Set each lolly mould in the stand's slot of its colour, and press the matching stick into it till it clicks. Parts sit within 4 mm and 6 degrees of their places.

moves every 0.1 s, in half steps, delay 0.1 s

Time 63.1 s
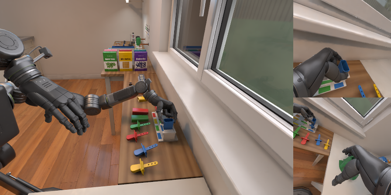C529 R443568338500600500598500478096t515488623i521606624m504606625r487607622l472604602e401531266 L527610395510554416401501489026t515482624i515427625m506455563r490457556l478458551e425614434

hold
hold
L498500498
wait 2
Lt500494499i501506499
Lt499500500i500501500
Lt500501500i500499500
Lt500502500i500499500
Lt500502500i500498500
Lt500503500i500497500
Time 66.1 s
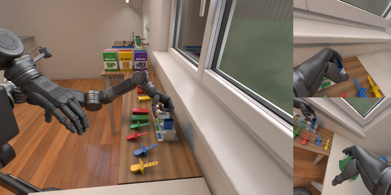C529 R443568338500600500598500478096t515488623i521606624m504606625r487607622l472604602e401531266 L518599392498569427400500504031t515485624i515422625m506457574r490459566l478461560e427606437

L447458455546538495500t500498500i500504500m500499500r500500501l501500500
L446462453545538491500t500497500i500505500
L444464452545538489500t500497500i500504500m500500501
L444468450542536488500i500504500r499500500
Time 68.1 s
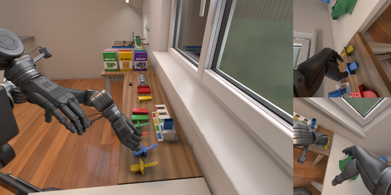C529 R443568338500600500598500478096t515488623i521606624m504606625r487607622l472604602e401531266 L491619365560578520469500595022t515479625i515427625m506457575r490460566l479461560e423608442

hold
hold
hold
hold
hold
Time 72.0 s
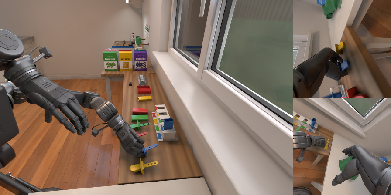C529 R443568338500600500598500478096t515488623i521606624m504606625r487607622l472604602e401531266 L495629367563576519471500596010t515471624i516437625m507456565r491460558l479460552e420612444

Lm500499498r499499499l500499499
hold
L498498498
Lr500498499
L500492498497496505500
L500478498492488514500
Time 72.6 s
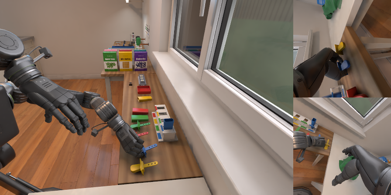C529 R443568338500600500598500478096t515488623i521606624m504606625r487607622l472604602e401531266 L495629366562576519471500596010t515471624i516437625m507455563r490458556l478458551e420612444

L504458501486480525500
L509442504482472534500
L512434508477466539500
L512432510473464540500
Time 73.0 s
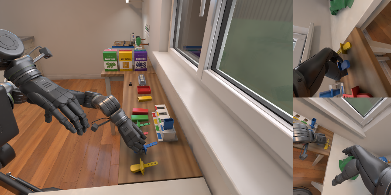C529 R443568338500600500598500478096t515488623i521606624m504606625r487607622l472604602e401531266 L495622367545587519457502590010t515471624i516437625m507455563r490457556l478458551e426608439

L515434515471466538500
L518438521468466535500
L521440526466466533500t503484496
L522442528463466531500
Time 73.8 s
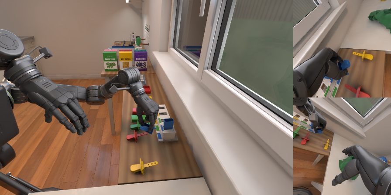C529 R443568338500600500598500478096t515488623i521606624m504606625r487607622l472604602e401531266 L502600376498598482419509558010t516471624i516437625m507455563r490457556l478458551e431598435

L526454538457468518500
L526456540456468514500
L526460540453468511500
L526462542453470509500
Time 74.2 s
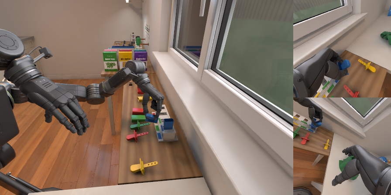C529 R443568338500600500598500478096t515488623i521606624m504606625r487607622l472604602e401531266 L507591382493588453408512536010t516471624i516437625m507455563r490457556l478458551e430599437

L528466541452470507500
L530470541454470505500
L536480538453470501500
L540490537453472497500
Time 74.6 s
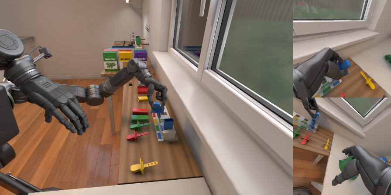C529 R443568338500600500598500478096t515488623i521606624m504606625r487607622l472604602e401531266 L514584390501568427402515512010t516471624i516437625m507455563r490457556l478458551e428603439

L536504528456476496500
L528516519464480495500
L518516507477486496500
L506508501489492498500
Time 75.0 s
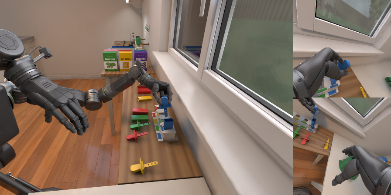C529 R443568338500600500598500478096t515488623i521606624m504606625r487607622l472604602e401531266 L522585394515546412402517492010t516471624i516437625m507455563r490457556l478458551e424611438

hold
hold
L498498498500500500500
L500500498
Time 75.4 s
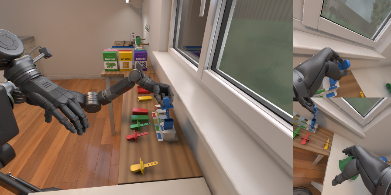C529 R443568338500600500598500478096t515488623i521606624m504606625r487607622l472604602e401531266 L522586394517543411402518490010t516471624i516437625m507455563r490457556l478458551e424612437

L504514499502504502500
L508528500503508504500
L512544500501508508500
L514552499500504512500
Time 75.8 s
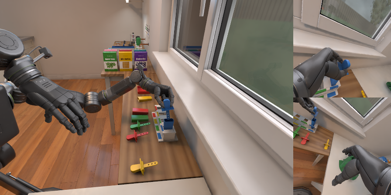C529 R443568338500600500598500478096t515488623i521606624m504606625r487607622l472604602e401531266 L524590395513544411402516493010t516471624i516437625m507455563r490457556l478458551e425611436

L514552499498502521500
L512546500497500527500
L508534500498500521500
L502534500500500512500
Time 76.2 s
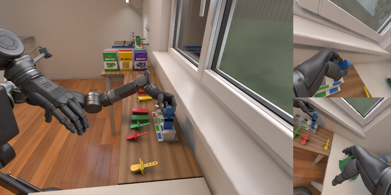C529 R443568338500600500598500478096t515488623i521606624m504606625r487607622l472604602e401531266 L527599395506544410400502494010t517471624i517437625m507455563r490457556l478458551e427609434

L500532498
L498530498
L498526498502500502500
L497524496t499484495
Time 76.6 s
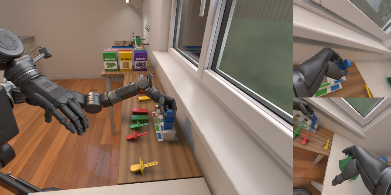C529 R443568338500600500598500478096t515488623i521606624m504606625r487607622l472604602e401531266 L527604395505544410400499494010t518471624i517437625m507455563r490457556l478458551e427611434

L497518496
hold
hold
L498508498t498488496i500512496
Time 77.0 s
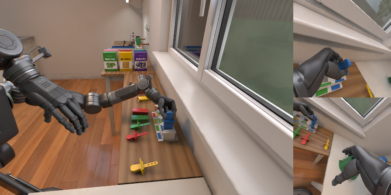C529 R443568338500600500598500478096t515488623i521606624m504606625r487607622l472604602e401531266 L527605395505544410400500494010t519471624i517437625m507455563r490457556l478458551e427611433

L498498498t499496499i500504499
L497494496t500501500i500499500
L497492496i500498500
Lt500501500i500498500
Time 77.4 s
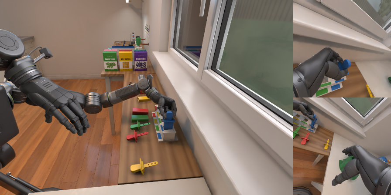C529 R444568338500600500598500478096t515488623i521606624m504606625r487607622l472604602e401531266 L527604395504544411400498494012t518473624i517436625m507455563r490457556l478458551e427611433

L496492499t500502500i500498500
Lt499505500i500494500m500500502r500501501l500501501
Lt498509500i499491500m500501506r500501502l501502503
L498496498t498507500i499492500m500502507r500502506l501502505
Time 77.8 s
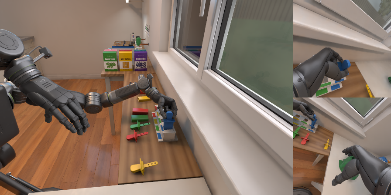C529 R443568338500600500598500478096t515488623i521606624m504606625r487607622l472604602e401531266 L527604395504545411400499494018t518476624i517431625m507455564r490458557l478459552e427610434

Lt498504500m500501507r500501504l500501504
Li499498500m500500505
Lt499500500m500499504r500500502l500500502
L496494501t499502500i499498500
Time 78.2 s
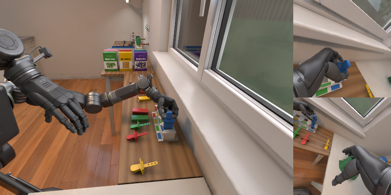C529 R443568338500600500598500478096t515488623i521606624m504606625r487607622l472604602e401531266 L527604395504545411400499494026t516482624i515425625m507457572r490459561l478461556e427610434

L488488512508508500500t499506500i499494500r500500502l501500502
L479478526518518501500i500494500r500500502
L468466545532528498500r500500502l500500502
L458460557538534497500r500500502
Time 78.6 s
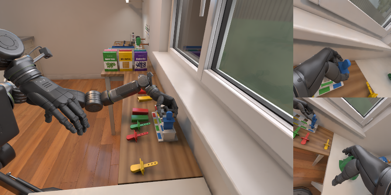C529 R443568338500600500598500478096t515488623i521606624m504606625r487607622l472604602e401531266 L525602399498551414400499502034t515487624i515419625m507456574r490459564l479461558e429604436

L449454563542540494500l500500501
L445456561543542492500r500501501
L441456556542540488500
L438456550542540486500
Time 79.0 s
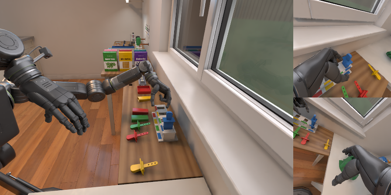C529 R443568338500600500598500478096t515488623i521606624m504606625r487607622l472604602e401531266 L515595412481573435404500527036t515488624i515418625m507456574r490460566l478461560e431590441

L433456543540540484500
L428456538539540482500
L422458529539540478500
L416460520536540477500e469496542
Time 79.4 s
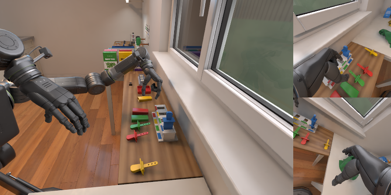C529 R443568338500600500598500478096t515488623i521606624m504606625r487607622l472604602e401531266 L502587422477590463415500552036t515488624i515418625m507456574r490460566l478461560e428585447

L410468509534540473500e454500558
L406480500531540472500e440500570
L411508491529540470500e428508573
L424538484527540470500e423518566
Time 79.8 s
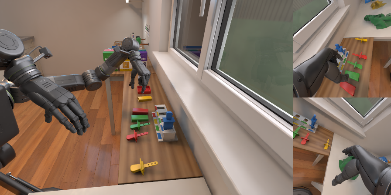C529 R443568338500600500598500478096t515488623i521606624m504606625r487607622l472604602e401531266 L485583425490599490431500573036t515488624i515418625m507456574r490460566l478461560e417586460

L446564484524540467500
L467582486522540465500
L484590493520540464500e432532537
L496590499517540462500e433526533
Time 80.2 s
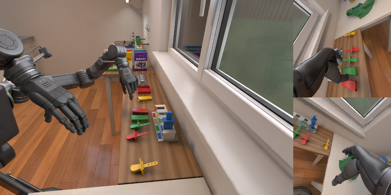C529 R443568338500600500598500478096t515488623i521606624m504606625r487607622l472604602e401531266 L477596424512599507453500588036t515488624i515418625m507456574r490460566l478461560e403591470

L502592502515540459500
L507588503513538459500
L509574502510532466500
L507556503505524475500
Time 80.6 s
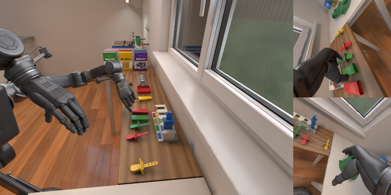C529 R443568338500600500598500478096t515488623i521606624m504606625r487607622l472604602e401531266 L479614424540591509478500598036t515488624i515418625m507456574r490460566l478461560e390593475

L504530501503514485500
L500512500501506494500
hold
hold
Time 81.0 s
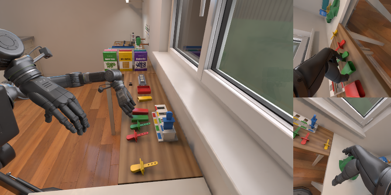C529 R443568338500600500598500478096t515488623i521606624m504606625r487607622l472604602e401531266 L480620424549587507487500599036t515488624i515418625m507456574r490460566l478461560e388594476

hold
L504512499
L508526499
L510536498
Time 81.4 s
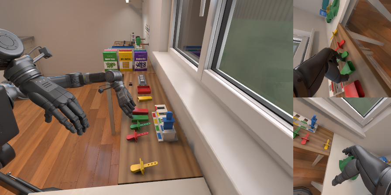C529 R443568338500600500598500478096t515488623i521606624m504606625r487607622l472604602e401531266 L481622425549587507487500599036t515488624i515418625m507456574r490460566l478461560e389596475

L508534499t500499500i500501500
L504528501
L502520500
L500510498
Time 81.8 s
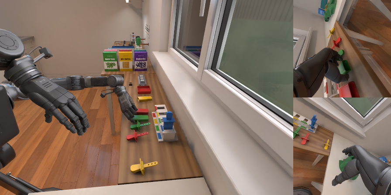C529 R443568338500600500598500478096t515488623i521606624m504606625r487607622l472604602e401531266 L483628425549587507487500599035t515487624i515419625m507456574r490460566l478461560e389599474

hold
hold
Lt500498500i500503500
Lt500495500i500505500
Li500505500
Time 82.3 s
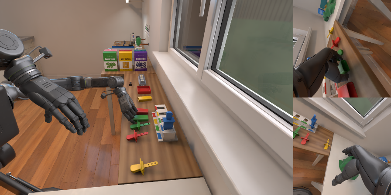C529 R443568338500600500598500478096t515488623i521606624m504606625r487607622l472604602e401531266 L483629425549587507487500599031t515485624i515422626m507456574r490460566l478461560e389599474

Lt500496500i500505500
Lt500496500i500505500
Lt501500500i500501500
Lt500496499i500505499m500500499r500500499l500500499
Lt501491498i501509498m500500497r500500497l501500497
Lt500488498i501511498
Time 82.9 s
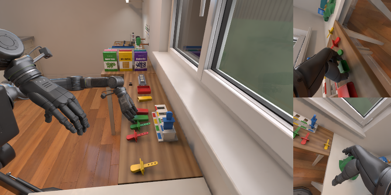C529 R443568338500600500598500478096t515488623i521606624m504606625r487607622l472604602e401531266 L483629425549587507487500599027t515483624i515426625m507456573r490460565l478461559e389599474

Lm500500497r500500497l501499497
Lt500488498i501511498m500500497r500500497
Lm500500497r500500497l500500498
Lm500500497r500500497l500500498
hold
L500488498499496504500t501489499m500500497r500499497l500499498
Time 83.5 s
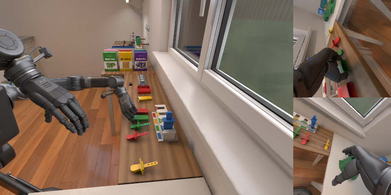C529 R443568338500600500598500478096t515488623i521606624m504606625r487607622l472604602e401531266 L483629425549587507487500599026t515482624i515427625m507456567r490460560l479460554e389599474

L502474498496486513500
L504454499492474524500m500500497l500499498
L506436499486464533500r499499499
L508424499481460538500
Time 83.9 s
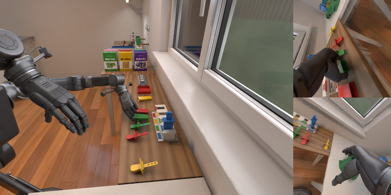C529 R443568338500600500598500478096t515488623i521606624m504606625r487607622l472604602e401531266 L483624425538592509475501597026t515482624i515427625m507456564r490459557l478459552e394598472

L509422496479458539500
L512424498477458537500t501488498m500499499r500498499l500499499
L514426497474456535500
L518426497469456532500
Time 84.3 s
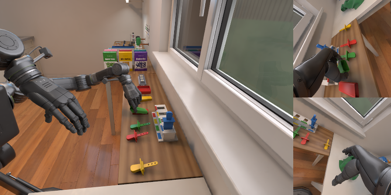C529 R443568338500600500598500478096t515488623i521606624m504606625r487607622l472604602e401531266 L484610424512599501448505585026t515482624i515427625m507455563r490458556l478458551e405596467

L523428494467458531500
L529436492464460527500
L539442489464460525500
L546452485461458522500
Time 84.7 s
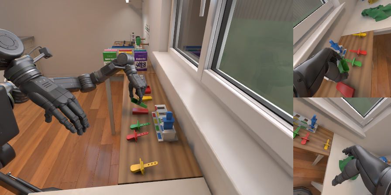C529 R443568338500600500598500478096t515488623i521606624m504606625r487607622l472604602e401531266 L489597423493598479425509566026t515482624i515427625m507455563r490457556l478458551e413593461

L555464479461458520500
L559482479460460516500
L561494478458460512500
L561506478457460508500
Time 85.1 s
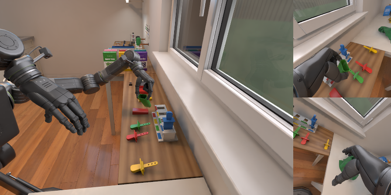C529 R443568338500600500598500478096t515488623i521606624m504606625r487607622l472604602e401531266 L500591418490587452409512540026t515482624i515427625m507455563r490457556l478458551e419595456

L559514477456460506500
L556518475458462502500
L556520475457462498500
L551516478460466495500
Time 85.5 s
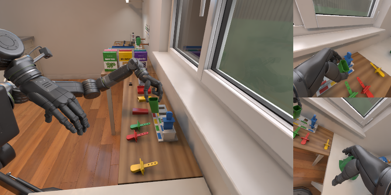C529 R443568338500600500598500478096t515488623i521606624m504606625r487607622l472604602e401531266 L513593412502569427402515511026t515482624i515427625m507455563r490457556l478458551e419603452

L541510480466472494500
L526502487477480496500
L511500492489490498500
hold
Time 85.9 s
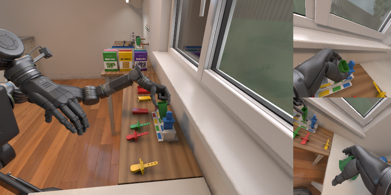C529 R443568338500600500598500478096t515488623i521606624m504606625r487607622l472604602e401531266 L521595409517552416402517490026t515482624i515427625m507455563r490457556l478458551e418609449

hold
L499502496502500498500
L503512495504500499500
L510524498501500506500
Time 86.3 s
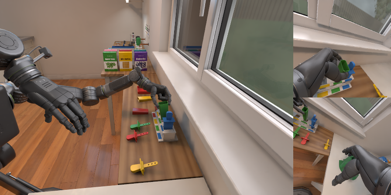C529 R443568338500600500598500478096t515488623i521606624m504606625r487607622l472604602e401531266 L521596408518552417402518490026t515482624i515427625m507455563r490457556l478458551e418609449

L514532499499500515500
L516538501498500521500
L516542501498500523500
L512538500499500518500
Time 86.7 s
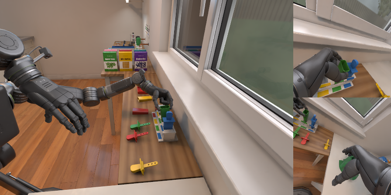C529 R443568338500600500598500478096t515488623i521606624m504606625r487607622l472604602e401531266 L524603409513553416401508490026t515482624i515427625m507455563r490457556l478458551e421608446

L504532499500500510500
L500520500
L498514500
hold
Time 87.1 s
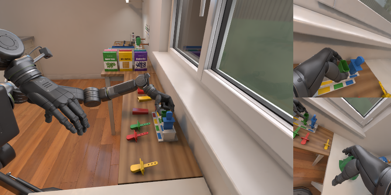C529 R443568338500600500598500478096t515488623i521606624m504606625r487607622l472604602e401531266 L526609409509554416401501490026t515482624i515427625m507455563r490457556l478458551e422608444

Lt500488498
hold
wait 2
Lt499491499i501509499
Lt500497500i501503500
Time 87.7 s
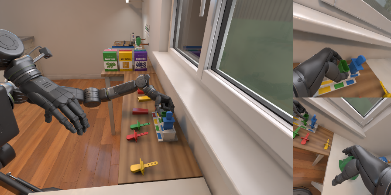C529 R443568338500600500598500478096t515488623i521606624m504606625r487607622l472604602e401531266 L526610409509554416401501490026t515482624i515426625m507455563r490457556l478458551e422608444

Lt500501500i500499500
Lt500501500i500499500
Lt500502500i500498500
Lt500502500i500498500
Lt500505500i500495500m500501502r500501501l500501501
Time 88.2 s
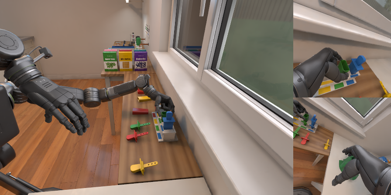C529 R443568338500600500598500478096t515488623i521606624m504606625r487607622l472604602e401531266 L526610409509554416401501490030t515484624i515424625m507455563r490457556l478458551e422608444

Lt500506500i500493500m500501505r500501502l501503503
Lm500502507r500502506l501502506
Lm500501507r500501504l500501504
Lm500500506r500503504l500500502
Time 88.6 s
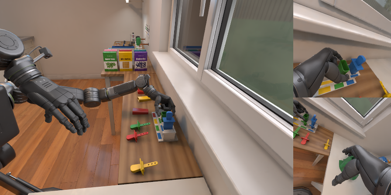C529 R443568338500600500598500478096t515488623i521606624m504606625r487607622l472604602e401531266 L526610409509554416401501490038t515490624i515417625m507457570r490459561l478460556e422608444

Lr500502503l500500502
Lr500501503
Lm500500501
Lr500499501l501500502
Lr500499501
Lr500499501
Lr500500501
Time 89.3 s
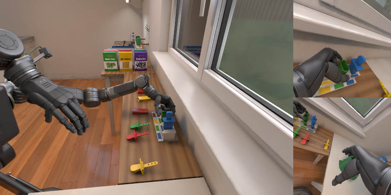C529 R443568338500600500598500478096t515488623i521606624m504606625r487607622l472604602e401531266 L526610409509554416401501490039t515490624i515417625m507457574r490460565l479460559e422608444

L496492501r500500501
L495484507
L492470514
L489460518e499478516
L481454518504504501500t500495500i500505500
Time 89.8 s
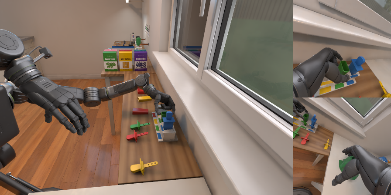C529 R443568338500600500598500478096t515488623i521606624m504606625r487607622l472604602e401531266 L525606411509554416401501490039t515490624i515417625m507457574r490460566l479460559e422606446

L475454517515514501500
L467458510527524501500i500505500
L460464504536534499500t500496500i500504500
L455472498542540498500
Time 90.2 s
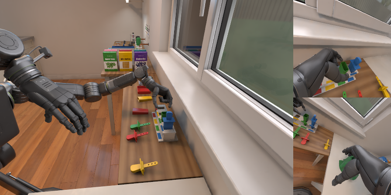C529 R443568338500600500598500478096t515488623i521606624m504606625r487607622l472604602e401531266 L520599414500563423400501501031t515486624i515422625m507457574r490460566l479460559e424598448

L450478493546544495500t500501500i500501500
L449486489545544491500t501496499i501505499r500500499
L446490486544544487500t500498500i500501500r499500500
L446494484544544486500t500497500i500503500r499500500
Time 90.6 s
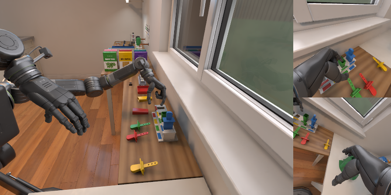C529 R443568338500600500598500478096t515488623i521606624m504606625r487607622l472604602e401531266 L510597414485584447404501530026t515482624i515427625m507457574r490460566l479460559e425592449

L446498482543544482500t500500501i500498500r500500501
L446500482541544480500
L446506482538544476500i500498500
L446508482536542475500
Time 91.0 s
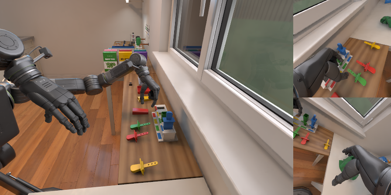C529 R443568338500600500598500478096t515488623i521606624m504606625r487607622l472604602e401531266 L500597412486597478418501557026t515482625i515425625m507457574r490460566l479460559e423592452

L446514482533542471500t500500499
L445516480531544468500
L448520481528544466500
L450526483526542465500
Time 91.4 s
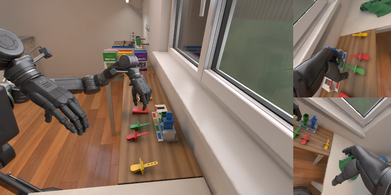C529 R443568338500600500598500478096t515488623i521606624m504606625r487607622l472604602e401531266 L490601410504600502438501578026t515482624i515425625m507457574r490460567l479460559e416595458

L453532487523542463500e443508545
L459538487521544461500
L470544491519544460500
L480550494515544459500
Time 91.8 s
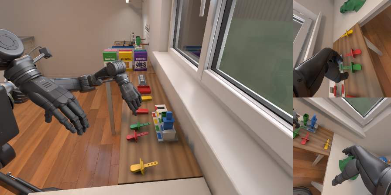C529 R443568338500600500598500478096t515488623i521606624m504606625r487607622l472604602e401531266 L483608408532594513463500593026t515482624i515425625m507457574r490460567l479460559e405596467

L489552498512544457500
L496548501509540460500
L502538502506532466500
L504524501502522477500
